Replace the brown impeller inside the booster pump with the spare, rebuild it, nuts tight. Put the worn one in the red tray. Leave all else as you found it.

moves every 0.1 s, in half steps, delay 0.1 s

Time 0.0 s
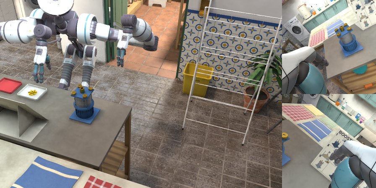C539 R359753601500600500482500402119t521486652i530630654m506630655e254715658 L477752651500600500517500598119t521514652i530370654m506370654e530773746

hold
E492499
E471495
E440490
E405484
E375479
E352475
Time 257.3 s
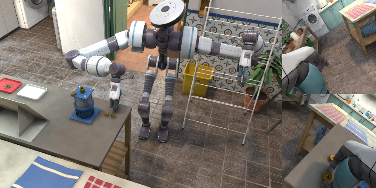C539 R468811593500600500475500403009t521537653i523580654m509553589e387782690 L664752608500600500518500598119t521514652i530370654m506370654e719772703

R500482500t502513497m500500496
R498462499500496500500m500500496
R491440496500486500500m500500496e490466502
R478422494500472500500e482450518
R464410492500464500500m500500496e478444532
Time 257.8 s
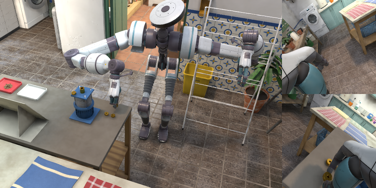C539 R467802593500600500481500402009t521537653i523580654m509554583e386779689 L664752608500600500518500598119t521514652i530370654m506370654e719772703

R454408489500460500500e478444538
R447408486500460500500
R445410485501458498500m500502498
R444412487501458498500
R442418486501460498500
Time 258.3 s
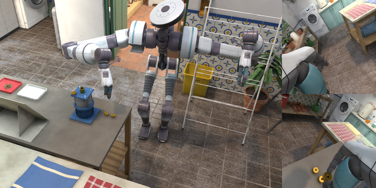C539 R456780590499600500516500401010t521537653i523580654m509555579e381766696 L664752608500600500518500598119t521514652i530370654m506370654e719772703

R441420485498460499500
R442424483500460500500
R443430484500460500500
R447438486501458498500
R449446487500460500500
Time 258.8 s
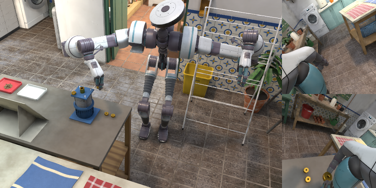C539 R442761587500600499549500413010t521537653i523580654m509556579e381762695 L664752608500600500518500598119t521514652i530370654m506370654e719772703

R452458488502460501500
R460474490502464501500
R471494491502470501500e506502478
R483510494502478501500e503500488
R492520498502488501500
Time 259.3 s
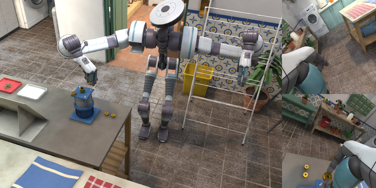C539 R432754584500600499574499432010t521537653i523580654m509556579e383762688 L664752608500600500518500598119t521514652i530370654m506370654e719772703

R497520501
hold
R502504501499500502500
hold
R501500498
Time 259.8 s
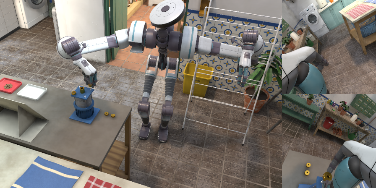C539 R431757584500600500576500435010t521537653i523580654m509556579e383762688 L664752608500600500518500598119t521514652i530370654m506370654e719772703

hold
R498504499
R497510501
R497512501
R499512502
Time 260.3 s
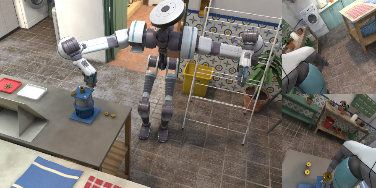C539 R431758584499600500576500435010t521537653i523580654m509556579e383762689 L664752608500600500518500598119t521514652i530370654m506370654e719772703

R499512502
R497512501
R498512499
R498512499
R500512500
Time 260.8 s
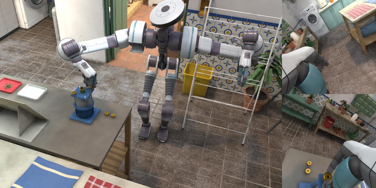C539 R431761584499600500576500435010t521537653i523580654m509556579e382763690 L664752608500600500518500598119t521514652i530370654m506370654e719772703

R500512500
R500512500
R500510500
R500510500
R500500500
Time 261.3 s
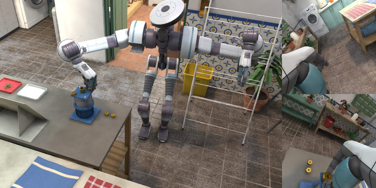C539 R431764584499600500576500435010t522537653i523579654m509556579e382764691 L664752608500600500518500598119t521514652i530370654m506370654e719772703

hold
hold
hold
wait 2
R499500497500534500500
R500500500500568500500
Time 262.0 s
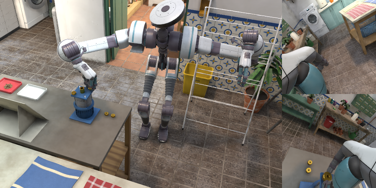C539 R431763584499600500576500435011t521537653i523579654m509556579e382764692 L664752608500600500518500598119t521514652i530370654m506370654e719772703

R500500500498588499500
R500502500498584499500t503514496
R501502498498556499500
hold
hold
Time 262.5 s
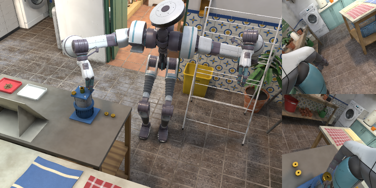C539 R430763584500600500526500403011t521536653i524578654m509556579e380760700 L664752608500600500518500598119t521514652i530370654m506370654e719772703

hold
Ri501490497
R501500498500500500500
hold
R502502501t502509498i501494498
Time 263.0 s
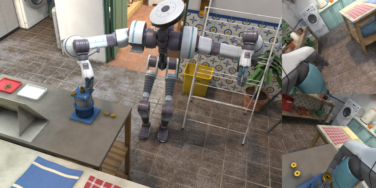C539 R430763584500600500523500403011t521536653i523578654m509556579e380760701 L664752608500600500518500598119t521514652i530370654m506370654e719772703

R501502507t500502500i500499500
R491500514t500499500i500499500
R472500513t500499500i500498500
R462500500t500499500
R481502466
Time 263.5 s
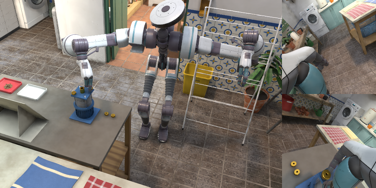C539 R428763586500600500524500403014t521535653i523583655m509556579e379759704 L664752608500600500518500598119t521514652i530370654m506370654e719772703

R508502451i501495499e511514439
R535502472i500499500m500500502
R545500504i500501500m500499509
R556498513t504503500
R551498518t510505500
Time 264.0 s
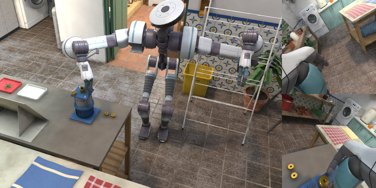C539 R430764581500600500524500403016t511530653i523578654m509555584e380760697 L664752608501600500519500598119t521514652i530370654m506370654e718772703

R531500537t513511499i500501500
R498502546t511515498
R468502525t503505499m500499502
R453498497t499500500m499500503
R445500489t496497501
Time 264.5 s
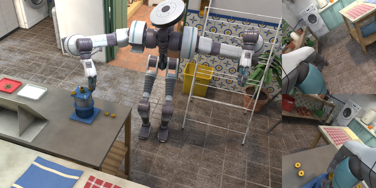C539 R433763587500600500524500403010t525538652i524582655m509554588e379759703 L664752608500600500518500598119t521514652i530370654m506370654e719772703

R450502485m500500502
R475502464i499494499
R510500451i500496500m500500501
R535502472i500499500m500500502
R547500503i500501500
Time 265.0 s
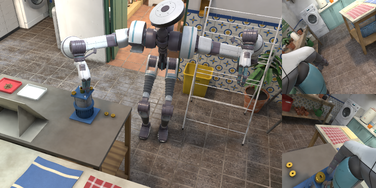C539 R427764580501600500524500403012t520534654i523579655m509554591e380761698 L664751608501600500518500598119t521514652i530370654m506370654e719772703

R554498512i500501500
R551498518t510505500
R531500537t513511499e492484536
R498500546t510515498
R468500525t503506499
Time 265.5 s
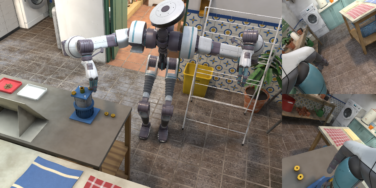C539 R436764585499600500524500403012t523535653i523580655m509554593e380761698 L664752608500600500518500598119t521514652i530370654m506370654e719772703

R453500497t498500500
R445502489t497497501
R450502485
R478502463i500494499
R510500451t499500500i500496499
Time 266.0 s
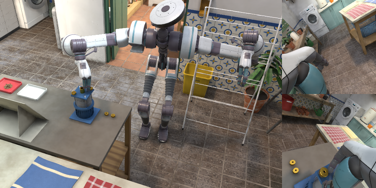C539 R425764585500600500524500403012t522536654i523581655m509554593e379758705 L664752608500600500518500598119t521514652i530370654m506370654e719772703

R535502472i500499500
R547500504
R556498513i500501500
R551498518t510505500
R531500537t513511499
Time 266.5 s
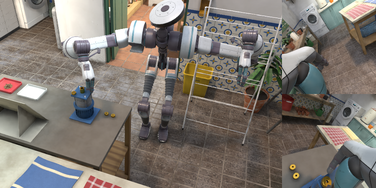C539 R433764582500600500524500403022t512525654i523580655m509554593e381761697 L663751608501600500519500598119t521514652i530370654m506370654e718772703

R498500546t511515498
R468500525t503505499
R453500497t499499500
R446502488t497497500
R452502484t497498500
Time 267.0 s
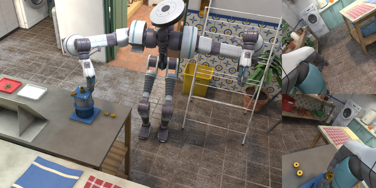C539 R431763586500600500524500403012t524537653i523585655m509554593e379759703 L665752608500600500518500598119t521514652i530370654m506370654e719772704

R478500463i500493499e505506467
R510498451
R534500474i500499500
R547500504i500501500
R554500512
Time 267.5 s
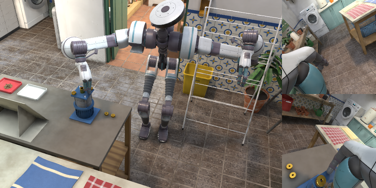C539 R429764580500600500524500403014t515533653i523579655m509554593e380761697 L664752607501600500519500598119t521514652i530370654m506370654e719772703

R552500516t510505500
R531502537t513511500
R498504546t511515499
R468502525t504506499
R453498497t499500500
